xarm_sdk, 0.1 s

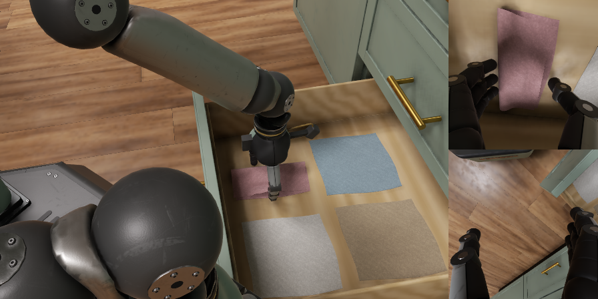R 403 79 412, 0 0 -100, 0 100 0, 126, tips 0 -75 145, 23 74 147, 0 74 147, -23 74 147. L 226 480 159, -4 4 -100, 69 -72 -6, 75, tips 0 47 145, 23 -46 147, 0 -46 147, -23 -46 147. Camera 526 5 863, -44 51 -74, 80 60 -7
right.set_servo_cartesian([402.5, 78.7, 412.5, -179.9, -0.1, -180.0])
right.set_gripper_position(850)
right.move_thumb(0.0, -75.3, 145.1)
right.move_index(23.0, 73.6, 146.8)
right.move_middle(0.0, 73.6, 146.8)
right.move_ring(-23.0, 73.6, 146.7)
left.set_servo_cartesian([225.6, 479.8, 159.0, -176.8, 0.1, 44.0])
left.set_gripper_position(505)
left.move_thumb(0.0, 47.0, 145.2)
left.move_index(23.0, -45.7, 146.8)
left.move_middle(0.0, -45.6, 147.0)
left.move_ring(-23.0, -45.6, 146.7)

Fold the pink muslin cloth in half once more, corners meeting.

right.set_servo_cartesian([402.6, 78.6, 412.5, -179.9, 0.0, -180.0])
left.set_servo_cartesian([224.2, 481.7, 169.3, -177.8, 0.0, 45.0])
left.set_gripper_position(509)
left.move_thumb(0.0, 47.3, 145.2)
left.move_index(23.0, -45.6, 146.7)
left.move_middle(0.0, -46.0, 147.0)
